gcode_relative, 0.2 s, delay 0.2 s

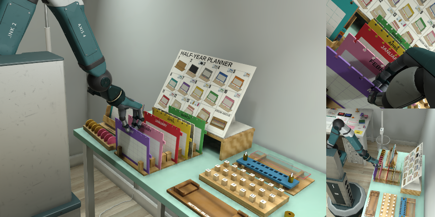R 64 -439 143, 0 -7 -100, -3 -100 7, 8, tips 15 35 125, 21 58 126, 4 58 125. Base. Camera -794 165 603, 71 -62 -34, -64 -76 5

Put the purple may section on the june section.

G91 G1 X0.0 Y0.0 Z0.0 A0.0 B0.0 C0.0 S0.5
M100 (thumb) 0.0 7.3 -0.1
M100 (index) 0.0 -6.9 0.0
M100 (middle) 0.0 -4.4 0.5
